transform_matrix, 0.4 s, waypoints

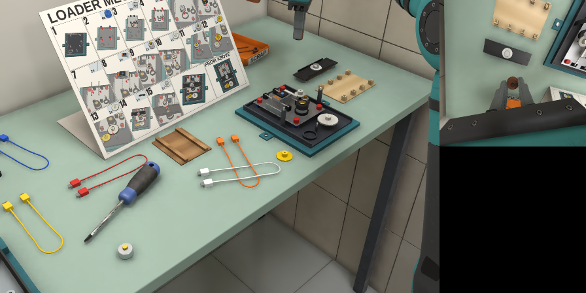R 730 293 958, 0 0 -100, -99 14 0, 22. Base. Camera -414 302 1460, 79 13 -61, 16 -99 0
matrix: -0.136 -0.991 0.001 0.730 -0.991 0.136 -0.004 0.293 0.004 -0.001 -1.000 0.958; gripper: 0.022
base: 0.000 0.000 0.000

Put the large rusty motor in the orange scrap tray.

matrix: -0.439 -0.898 0.001 0.772 -0.898 0.439 -0.007 0.389 0.006 -0.004 -1.000 0.930; gripper: 0.000
